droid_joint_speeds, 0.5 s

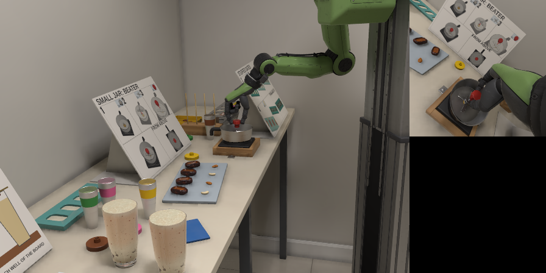R joints -25 18 123 -64 27, 349 -247 111, -1 0 -100, 97 -26 -1, 14, tips 15 26 125, 15 65 125, 6 44 66, -10 42 58. Torso joints 905. Base. Camera 621 1272 510, -10 -95 -28, -99 11 -5

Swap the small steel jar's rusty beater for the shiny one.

[0.00, -0.01, -0.06, 0.08, -0.02, 1.00, 0.000, 0.000, 0.000, 0.000, 0.000, 0.000, 0.000, 0.000, 0.000, 0.000, 0.000, 0.000, 0.000, 0.000, 0.000, 0.000]
